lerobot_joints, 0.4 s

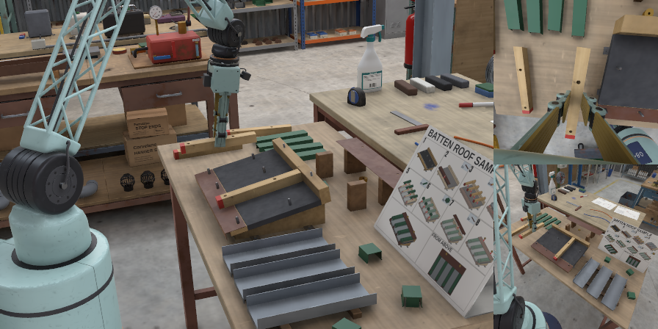R joints 7 32 107 8 46 37, 724 -47 116, -8 11 -99, -76 -65 -2, 27. Torso joints 34. Base. Camera -902 -1069 816, 80 46 -38, 47 -88 -6
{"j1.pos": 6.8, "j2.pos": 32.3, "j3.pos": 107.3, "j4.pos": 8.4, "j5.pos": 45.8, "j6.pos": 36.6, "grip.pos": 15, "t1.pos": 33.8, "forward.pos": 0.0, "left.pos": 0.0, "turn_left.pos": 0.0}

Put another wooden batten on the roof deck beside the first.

{"j1.pos": 12.3, "j2.pos": 27.6, "j3.pos": 115.0, "j4.pos": 3.7, "j5.pos": 40.8, "j6.pos": 32.7, "grip.pos": 10, "t1.pos": 33.7, "forward.pos": -0.1, "left.pos": 0.0, "turn_left.pos": 0.0}
